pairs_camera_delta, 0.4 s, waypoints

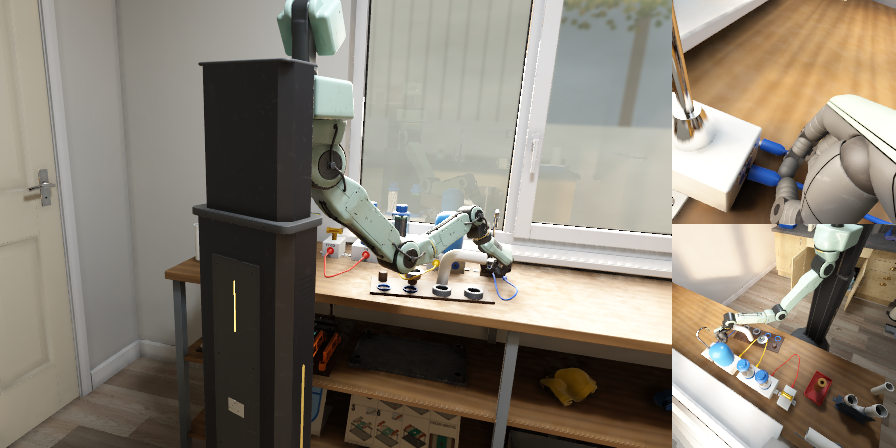R 558 182 1577, -4 84 55, 95 21 -24, 0, tips 20 48 129, 25 64 131, 8 54 75, -14 51 67. Base. Camera 542, 4 -97 -23

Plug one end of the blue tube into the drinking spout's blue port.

position x=+0 y=-7 z=+16 rotation rx=+0.3 ry=-0.3 rz=-0.3 thumb thumb_x=+7 thumb_y=+27 thumb_z=-19 index index_x=+6 index_y=-25 index_z=-20 middle middle_x=+0 middle_y=+0 middle_z=+0 ring ring_x=+0 ring_y=+0 ring_z=+0 | base forward=+0 left=+0 turn_left=+0.0
